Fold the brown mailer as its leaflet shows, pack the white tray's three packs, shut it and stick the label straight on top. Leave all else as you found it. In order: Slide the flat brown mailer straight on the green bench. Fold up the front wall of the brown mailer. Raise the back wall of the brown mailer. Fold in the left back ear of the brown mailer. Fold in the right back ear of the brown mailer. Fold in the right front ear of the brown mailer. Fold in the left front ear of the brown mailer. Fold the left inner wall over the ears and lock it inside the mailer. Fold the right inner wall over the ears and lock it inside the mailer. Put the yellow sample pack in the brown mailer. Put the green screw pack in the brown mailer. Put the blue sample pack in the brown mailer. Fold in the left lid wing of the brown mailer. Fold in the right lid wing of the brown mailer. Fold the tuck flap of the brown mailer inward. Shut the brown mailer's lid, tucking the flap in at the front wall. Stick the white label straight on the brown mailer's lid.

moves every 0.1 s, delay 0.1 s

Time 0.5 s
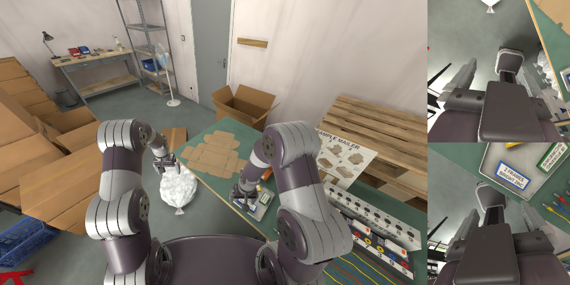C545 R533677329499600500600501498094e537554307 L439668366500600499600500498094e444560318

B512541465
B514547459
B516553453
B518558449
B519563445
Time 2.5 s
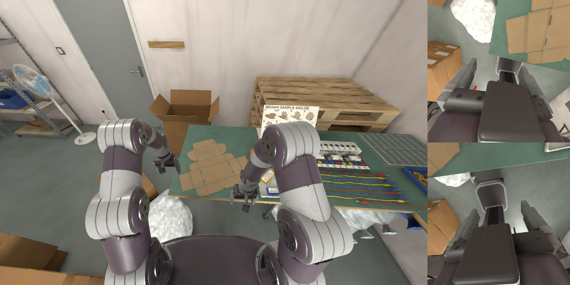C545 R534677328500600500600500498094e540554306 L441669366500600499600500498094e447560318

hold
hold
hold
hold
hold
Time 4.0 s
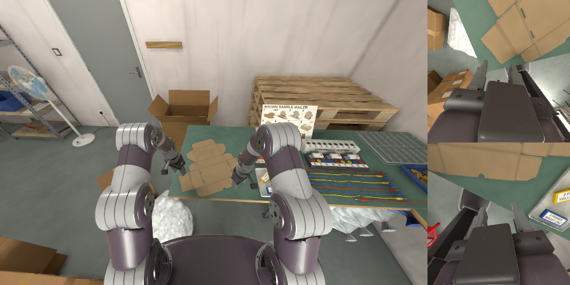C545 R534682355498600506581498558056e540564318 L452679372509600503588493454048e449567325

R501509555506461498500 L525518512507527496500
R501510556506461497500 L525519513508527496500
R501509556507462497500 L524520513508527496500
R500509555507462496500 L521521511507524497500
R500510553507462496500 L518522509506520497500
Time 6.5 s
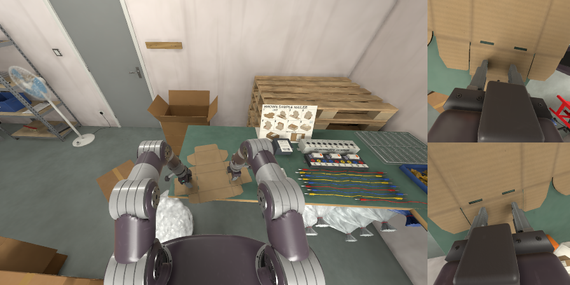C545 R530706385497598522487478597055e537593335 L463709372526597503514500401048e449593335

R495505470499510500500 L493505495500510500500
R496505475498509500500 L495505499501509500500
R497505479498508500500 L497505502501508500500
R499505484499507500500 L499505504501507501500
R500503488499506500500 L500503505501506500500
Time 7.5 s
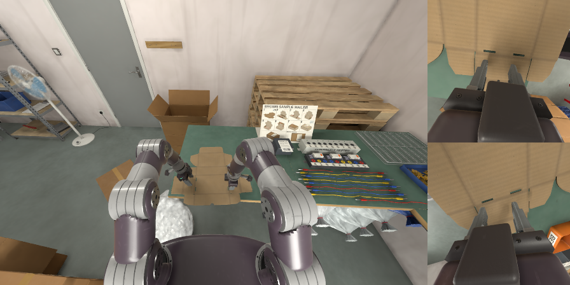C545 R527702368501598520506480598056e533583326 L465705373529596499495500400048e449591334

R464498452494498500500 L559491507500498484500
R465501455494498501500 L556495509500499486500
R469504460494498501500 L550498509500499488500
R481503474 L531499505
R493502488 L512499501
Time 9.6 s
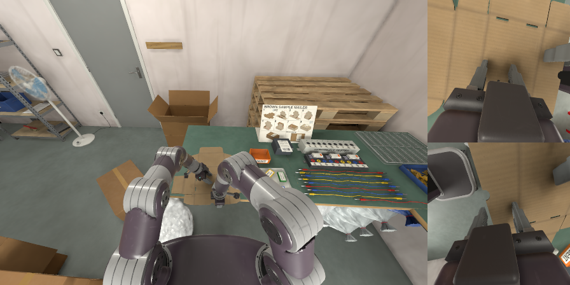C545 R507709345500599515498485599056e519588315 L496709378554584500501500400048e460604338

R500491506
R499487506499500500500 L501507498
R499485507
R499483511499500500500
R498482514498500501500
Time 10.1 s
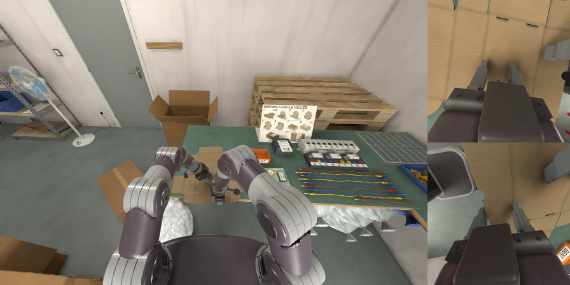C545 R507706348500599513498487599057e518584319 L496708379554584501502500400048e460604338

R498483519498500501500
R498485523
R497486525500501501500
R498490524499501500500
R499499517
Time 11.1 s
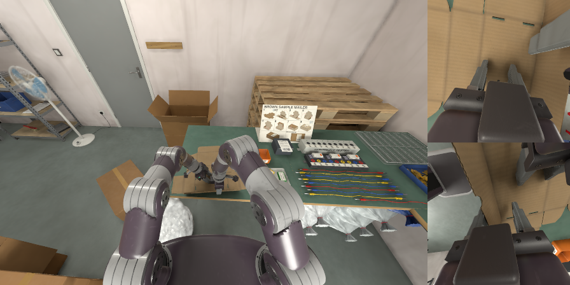C545 R507699360500600507498493600057e520581325 L495709379553585501502500400047e460604338

R502501490501496501460 L501505496
R502501492501497500460 L493497500501500502500
R502503497500499500479 L484488508501500506500
L479487526503498514500
L478494538504497522500
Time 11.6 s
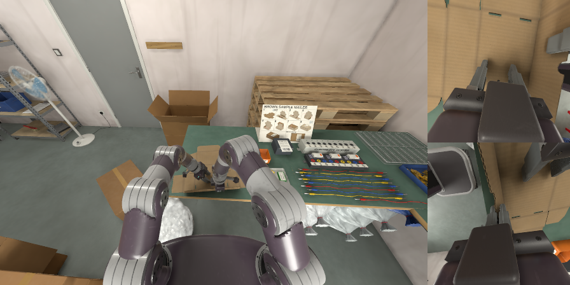C545 R506698358499600510495490599004e520579324 L492707380551586502502501400048e459601337

L478498543506496526500
R502504494498500499500 L478498545507496527500
L480501542506496525500
L483505535505496520500
L490510520504498513500
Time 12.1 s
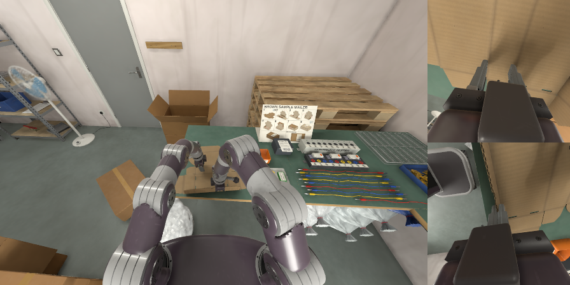C545 R507698357499599511495489599003e520579323 L481706402511599512505511401048e465606341

R501502496 L496512507
R501488498 L500508500
R501473502
R500464507
R500464513
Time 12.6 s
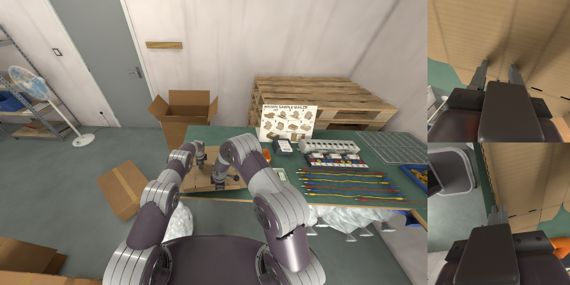C545 R507693358499600509494491599003e521575322 L478709407499599515505515401048e467613342

R500465518
R499468524
R498471529 L500505499
R497474533
R497478536
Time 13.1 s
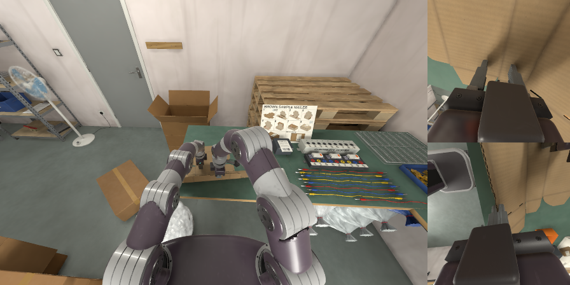C545 R506676367499600506493494600003e524568320 L478709408499599515505515401048e467614342

R497483539
R497489541
R498495540 L500504498500500500500
R499501527
hold
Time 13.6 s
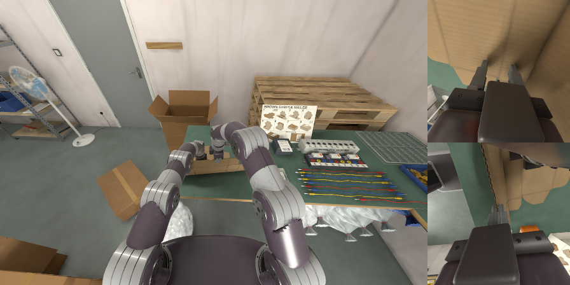C545 R505666386500600505493495600003e525573327 L478709408499599516505516401047e467614343

hold
hold
hold
hold
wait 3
R502510486
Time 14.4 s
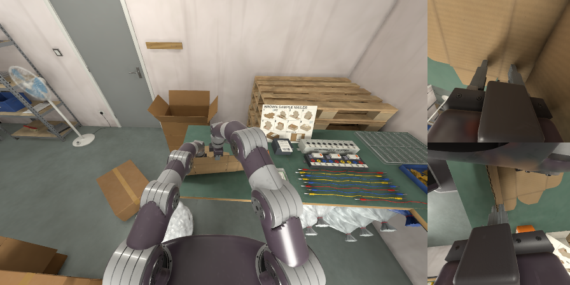C545 R505665388499600507493493599003e525574328 L478709408500599516505516401047e467614343

R503514470
R504518462
R503521464 L500501498
R502524467 L498490497
R502526469 L497476495
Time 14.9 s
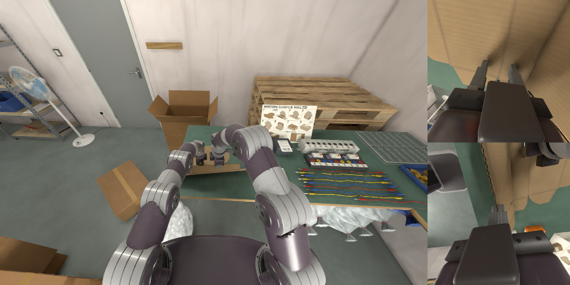C545 R506670375499600508493492599003e525568322 L478709408499599516505516401047e467614343

R502528470 L498466493500500497500
R502529471e492506505 L501466485499501494500e496479497
R501531473500502500500 L510479473497503487500
R501534475500504500500 L519491462496506479500
R500536479499505500500 L523500456494507476500
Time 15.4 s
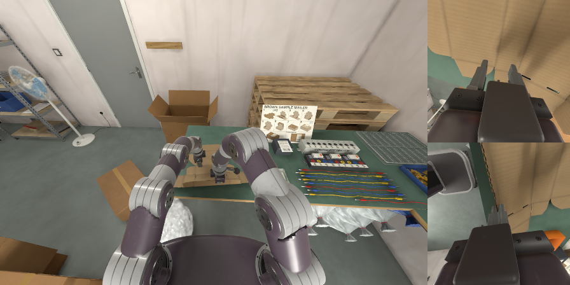C545 R506686360500600509496491599002e522570320 L479697401509599514505513401048e464600337

R500533484499504500500 L523502456493507475500
R500522490499503500500 L522506459494505476500
R500511495 L521510465495503479500
L522518478496502486500
L521525490
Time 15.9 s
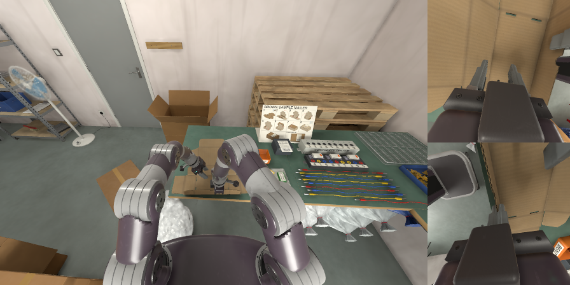C545 R506699354500600510502490600003e518578323 L490700380548588501499502400048e458597333

L514522498499500498500
L507515500
R501505498 L502511499
L501510499
L501508499
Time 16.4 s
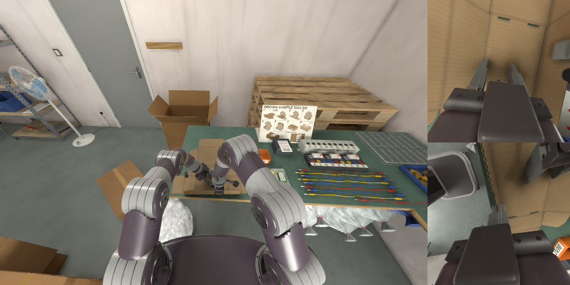C545 R506699354500600509502491600003e518578323 L496709378553585499498500400048e460606335

hold
hold
hold
hold
hold
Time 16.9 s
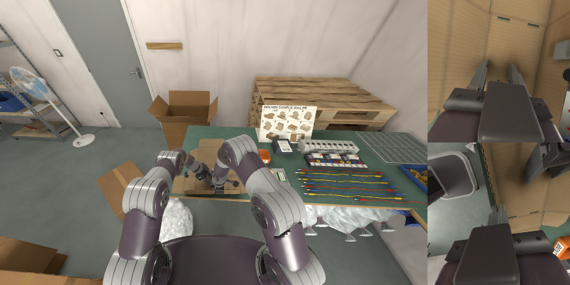C545 R506699354500599510502490599003e518579324 L496709379553585499498500400048e460607336

R501497501502499503521
R501491504507498507500
R500489506512497509500
R500493507516498508500
R500497508518498507500
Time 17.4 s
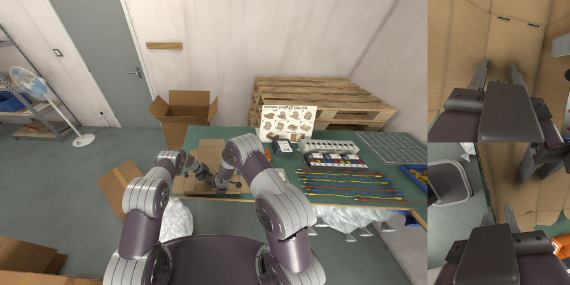C545 R506696356490597522500478597024e521576322 L496709379553584499498499400048e460607336

R500498511519498506500
R499500511520497507500
R499503512521497506500
R499506511520496505500
R499506510520496505500
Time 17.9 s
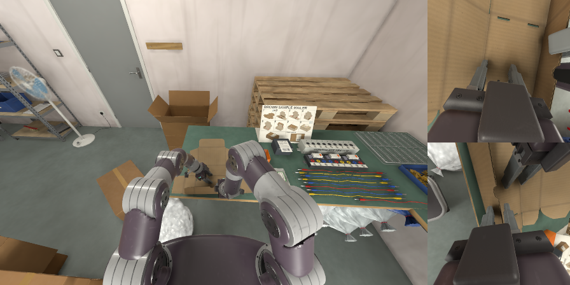C545 R507697360479582554500445583024e523580320 L496709379553585499498500400048e460607336

R499503510521496505500
R499502510520496504500
R500505510513497503500
R500508508505499501500
hold
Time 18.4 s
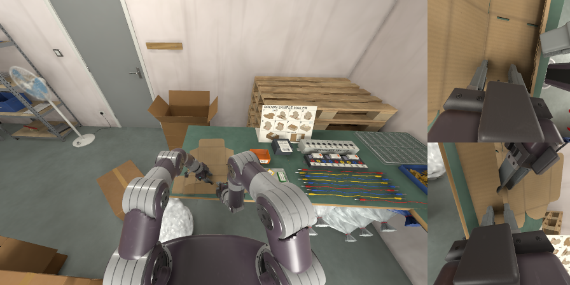C545 R507698365471560574500422563024e524594322 L496709379553585499498500400048e460607336

hold
R500503501
hold
L501507498500500500460
Re501502496 L496495496500500500460
R500504501 L489481497501500500471
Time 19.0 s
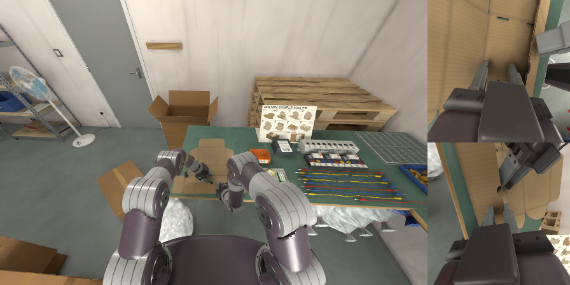C545 R507699365472560575500422562023e524596323 L496709379554584498498499400029e460607336

R500504501 L475473501
L461476502
R499503499 L450482505
R499504500 L446487508
L445490512499495500500
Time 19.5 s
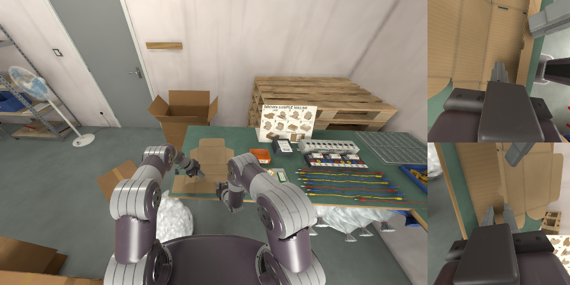C545 R507699365472560575500422562023e524596321 L481699379554584500499500400000e450598334

L447493517498487499500
L457496526496476496500
L470501532494466493500
L480503536493461490500
L485503536493460488500
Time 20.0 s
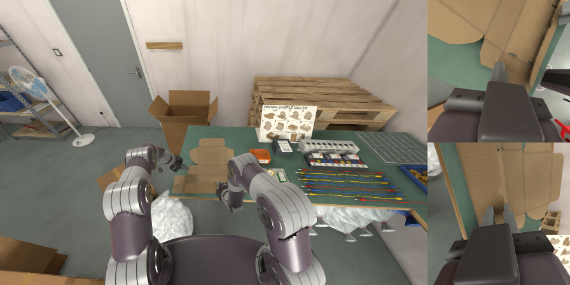C545 R507699365472560575500422562023e524596321 L458697391557581512530494405000e436601335

L487503535492460485500
L487503535493461482500
L488503535493462480500
L488504536493464478500
L496507537495470480500
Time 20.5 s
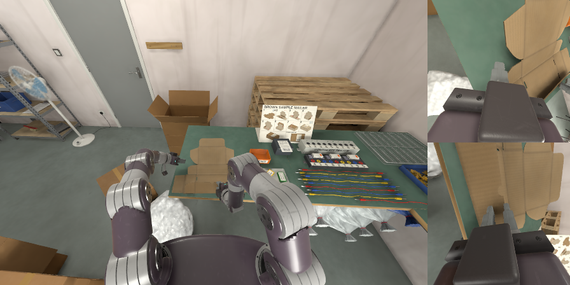C545 R507699365472560575500422562023e524596321 L451699410559569542578465449000e431612336

L506512537496476483500
L518513531498486489500
L527511522
L531507514
L530503509
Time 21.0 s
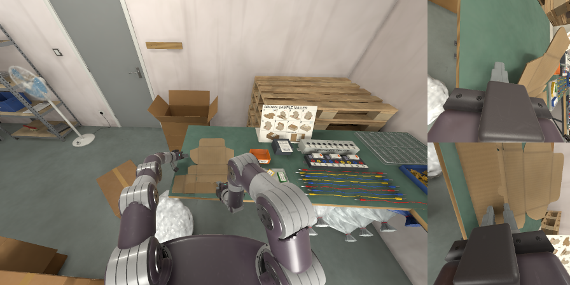C545 R507699365472560575500422562023e524596320 L455705426557559557580443480000e435629339

L520500504
hold
hold
hold
R499504499 L502486493497501499500
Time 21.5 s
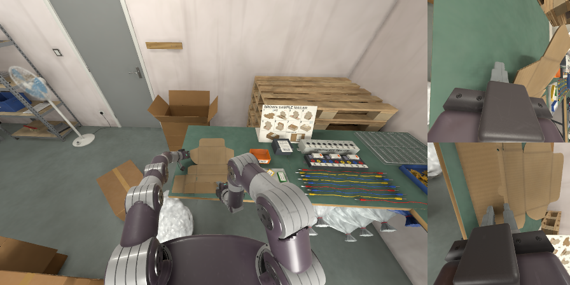C545 R507699365472560575500422562023e524596321 L463706428557559558580443480000e439631340

R499505500 L504473486494502499500
L504468480492503499500
L504471475491504499500
L505474472490504499500
L505476469490504499500
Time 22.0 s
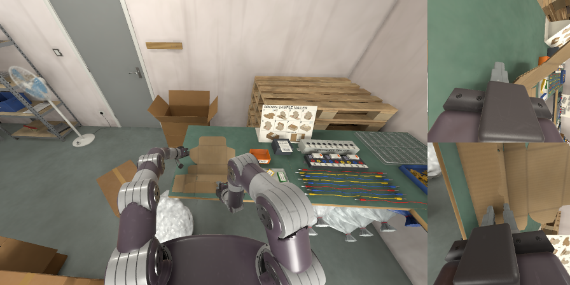C545 R507699366472560575500422562022e524597321 L464695421559563550578440483000e439613340

L504480466491504499500
L504484464492504499500
L504488462492504499500
L504492461492503499500
L504496461493503500500
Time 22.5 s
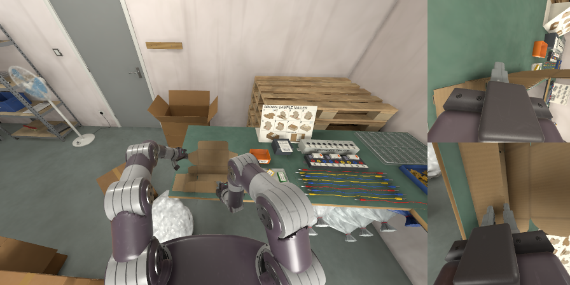C545 R507700366472560575500422562022e524597321 L466686406562568538577437487000e438595335

L504499461494503500500
L503503461495502500500
R500504499 L503506462495502500500
L503509462495502501500
L504510465495502501500
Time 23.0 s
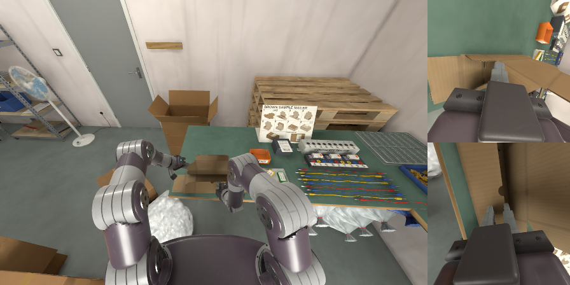C545 R507700366472560575500422562023e524597321 L466685385564572528576436491000e438587329

L504507477496502500500
hold
hold
hold
hold
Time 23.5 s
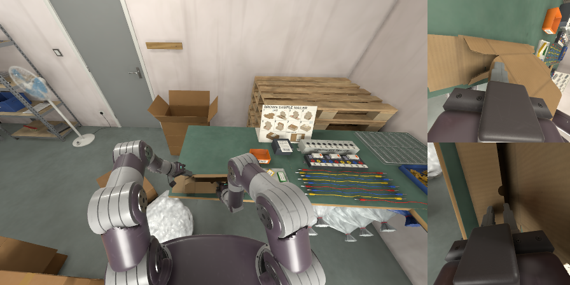C545 R507700366472560575500422562023e524597321 L467688375564573523576436492000e437586327

hold
hold
hold
hold
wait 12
Re500503500 L500498503e499498504
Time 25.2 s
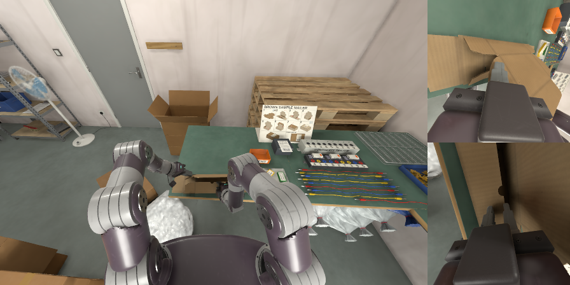C545 R507700366472560575500422562023e524597321 L467688375564573523576436492000e437586327

L496489520503499500500
L493481539506498500500
L491482551508497500500
L492488555508497500500
L493498556509496500500
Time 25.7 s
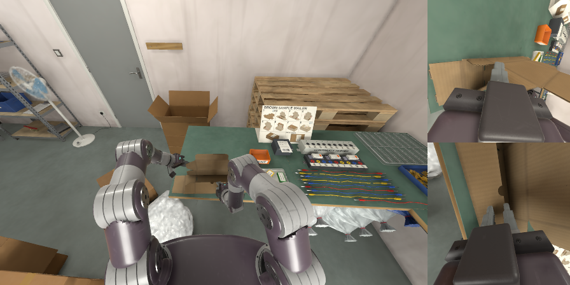C545 R507701366472560575500422562023e524598321 L464684389564572529576436489000e437588331

L493507555511496500500
L493515549511496500500
L495518540510496501500
L497512524507496501500
hold
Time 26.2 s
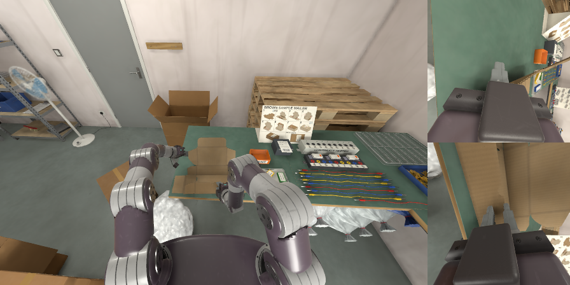C545 R507701365472560575500422562023e525598320 L461690417561565544577439483000e436606338

L501499501501499500500
hold
L501499500
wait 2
L501499500
hold
L501499500
L501499500
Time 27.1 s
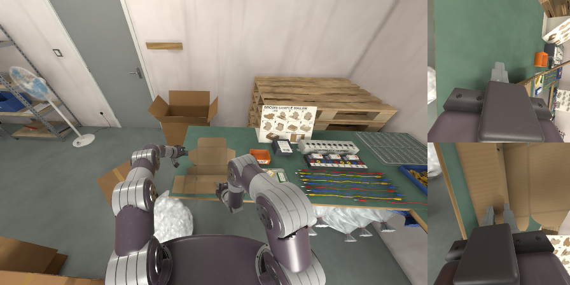C545 R507701365472560575500422562023e524598321 L461690418561565546577439484000e436608339

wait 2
L494513502503504504500
L487526503507509508500
L487528495513518514500
L491522484519526520500
L496518476522530523500
